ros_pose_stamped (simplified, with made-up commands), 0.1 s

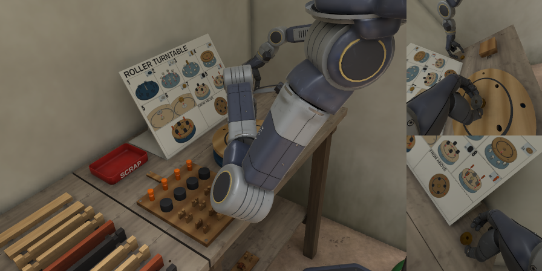R 626 -276 842, 0 0 -100, 91 41 0, 44, tips 15 17 125, 24 76 125, 6 76 125, -10 41 66, -21 39 60. L 406 18 883, -1 0 -100, -53 85 0, 29, tips 15 -23 125, 23 -66 125, 7 -67 125, -10 -42 60, -21 -40 54. Base. Camera -106 714 1413, 61 -59 -53, -74 -67 -9
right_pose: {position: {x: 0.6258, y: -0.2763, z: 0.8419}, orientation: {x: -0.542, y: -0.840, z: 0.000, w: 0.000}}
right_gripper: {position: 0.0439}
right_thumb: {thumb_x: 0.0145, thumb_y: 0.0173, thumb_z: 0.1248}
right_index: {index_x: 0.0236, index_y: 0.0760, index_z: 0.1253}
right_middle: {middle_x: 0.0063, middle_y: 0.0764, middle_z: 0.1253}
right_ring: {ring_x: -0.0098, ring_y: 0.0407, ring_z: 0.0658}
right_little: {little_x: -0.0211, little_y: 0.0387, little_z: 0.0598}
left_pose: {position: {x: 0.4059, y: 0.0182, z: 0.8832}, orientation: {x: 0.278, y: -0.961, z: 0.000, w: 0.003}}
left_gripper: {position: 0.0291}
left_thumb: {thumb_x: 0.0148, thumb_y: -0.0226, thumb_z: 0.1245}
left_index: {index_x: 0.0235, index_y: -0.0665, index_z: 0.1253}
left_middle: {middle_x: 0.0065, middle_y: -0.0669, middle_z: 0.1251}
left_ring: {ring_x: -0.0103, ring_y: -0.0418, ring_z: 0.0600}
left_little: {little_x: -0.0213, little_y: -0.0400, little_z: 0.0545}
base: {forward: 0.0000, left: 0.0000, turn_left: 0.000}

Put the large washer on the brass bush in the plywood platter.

right_pose: {position: {x: 0.6257, y: -0.2761, z: 0.8420}, orientation: {x: -0.542, y: -0.840, z: 0.001, w: 0.000}}
right_gripper: {position: 0.0442}
right_thumb: {thumb_x: 0.0147, thumb_y: 0.0170, thumb_z: 0.1248}
right_ring: {ring_x: -0.0099, ring_y: 0.0407, ring_z: 0.0654}
right_little: {little_x: -0.0209, little_y: 0.0387, little_z: 0.0598}
left_pose: {position: {x: 0.4061, y: 0.0172, z: 0.8791}, orientation: {x: 0.278, y: -0.961, z: -0.001, w: -0.001}}
left_gripper: {position: 0.0138}
left_thumb: {thumb_x: 0.0150, thumb_y: -0.0281, thumb_z: 0.1235}
left_index: {index_x: 0.0234, index_y: -0.0631, index_z: 0.1248}
left_middle: {middle_x: 0.0065, middle_y: -0.0643, middle_z: 0.1243}
left_ring: {ring_x: -0.0104, ring_y: -0.0419, ring_z: 0.0600}
left_little: {little_x: -0.0208, little_y: -0.0399, little_z: 0.0546}
base: {forward: 0.0001, left: 0.0000, turn_left: 0.000}
